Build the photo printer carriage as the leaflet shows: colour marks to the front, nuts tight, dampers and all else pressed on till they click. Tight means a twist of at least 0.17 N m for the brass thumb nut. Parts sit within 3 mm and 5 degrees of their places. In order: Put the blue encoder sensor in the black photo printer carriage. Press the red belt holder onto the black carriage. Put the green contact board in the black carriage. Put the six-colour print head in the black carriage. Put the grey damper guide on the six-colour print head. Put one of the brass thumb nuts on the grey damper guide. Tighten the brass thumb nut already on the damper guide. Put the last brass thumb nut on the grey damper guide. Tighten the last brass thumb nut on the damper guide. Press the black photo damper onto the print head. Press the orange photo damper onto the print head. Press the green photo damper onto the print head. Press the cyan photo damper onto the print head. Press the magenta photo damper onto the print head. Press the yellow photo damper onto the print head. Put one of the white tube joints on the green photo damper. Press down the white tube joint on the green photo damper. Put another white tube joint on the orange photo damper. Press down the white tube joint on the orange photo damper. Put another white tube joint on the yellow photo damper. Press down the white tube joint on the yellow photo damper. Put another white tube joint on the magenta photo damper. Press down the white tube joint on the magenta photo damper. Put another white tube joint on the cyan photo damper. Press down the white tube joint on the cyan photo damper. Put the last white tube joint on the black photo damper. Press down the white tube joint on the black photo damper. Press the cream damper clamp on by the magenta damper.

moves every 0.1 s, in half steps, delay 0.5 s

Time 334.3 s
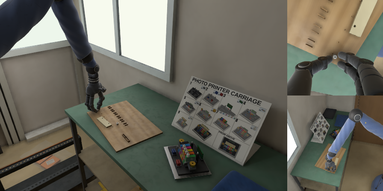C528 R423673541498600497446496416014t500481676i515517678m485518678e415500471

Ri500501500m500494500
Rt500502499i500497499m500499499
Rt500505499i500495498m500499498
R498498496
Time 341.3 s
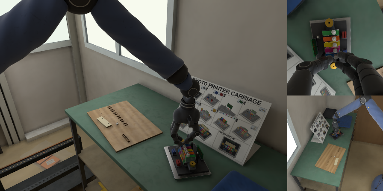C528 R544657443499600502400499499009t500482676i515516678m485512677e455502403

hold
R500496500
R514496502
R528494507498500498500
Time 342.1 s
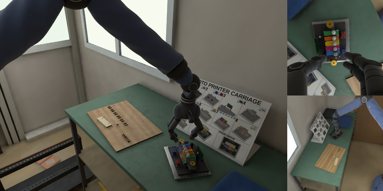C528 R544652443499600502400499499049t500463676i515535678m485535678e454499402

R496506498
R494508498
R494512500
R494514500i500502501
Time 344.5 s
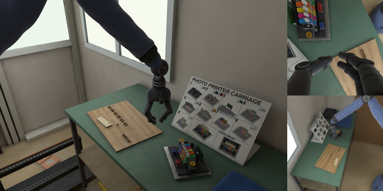C528 R513646471499600500400499494012t500483675i515517677m485516677e443488412

R402526561502496502500e505522542
R408530555e509530542
R421536548500496502500
R439540538
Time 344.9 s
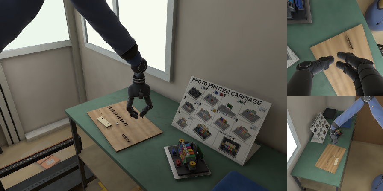C528 R490649487498600500400498491008t500484675i515515677m485515677e439486417

R455542527502498502500
R472542515
R488536504
R496518498
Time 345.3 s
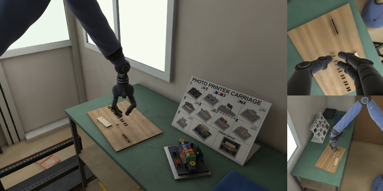C528 R469656500497600500401497489014t500481676i515517678m485517678e438488426

hold
hold
hold
R500498498
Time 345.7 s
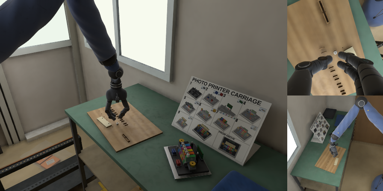C528 R461666506496600500401496487014t500481676i515517678m485517678e441495432

hold
R500498496
R500498494
hold
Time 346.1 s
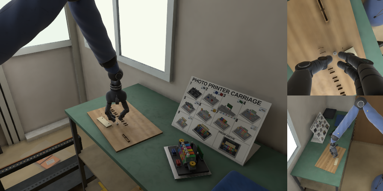C528 R461667506496600500401496487014t500481676i515517678m485517678e442497433

hold
hold
R500502498500512500500
R500508496500524502500
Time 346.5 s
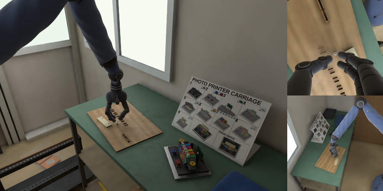C528 R461668506496600500401496487014t500481676i515517678m485517678e442497433

R500512496500524502500
R500514496500518500500
R500516498500510500500
R498514498
R498508498
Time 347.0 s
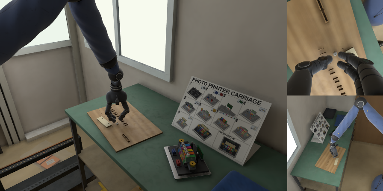C528 R461668506496600500400496491014t500481676i515517678m485517678e443498433

hold
hold
R500500498t500504501i500495500m500495500
R500502498
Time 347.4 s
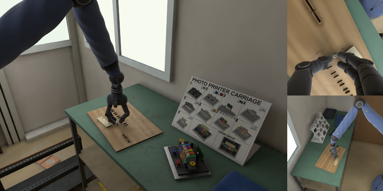C528 R461672505495600501400495505014t500481676i515517678m485517678e446501432

Rt500504501i500495500m500494500
R496504498t500505500i500495500m500494500
Rt500501500i500499500m500494500
Rt500503499i500498499m500499499
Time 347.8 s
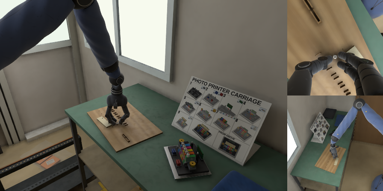C528 R461673505495600501400495505013t500482676i515517678m485517678e446502433

Rt500506497i500496498m500499498
hold
R496500498i500495498m500499499
R498480498t500504499
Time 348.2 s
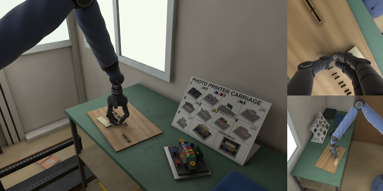C528 R462673505496600501400496505004t500485677i515513679m485510678e446502433

R502456494e488480492
R519436483e483464479
R537430469
R559434456500498500500
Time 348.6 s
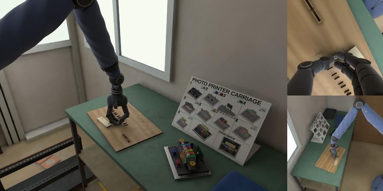C528 R461673505496600501400496505002t500486676i515513678m485508677e446502433

R578442444
R590452437500498500500
R594460433
R594466431500498498500
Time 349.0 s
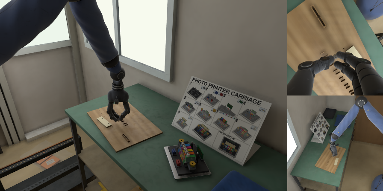C528 R464664503495600501400495505001t500487676i515513678m485508676e443497429

R594470431
R596474429498498500500e510508490
R598480429498498500500e514514496
R596486431500498498500
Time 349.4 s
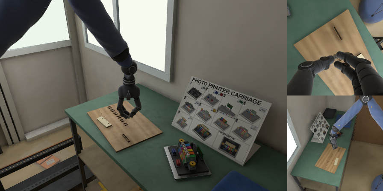C528 R482653491495600501400495503001t500487676i515513678m485508676e441489420

R596490429500498498500
R594492429
R594496433498498498500
R586502438
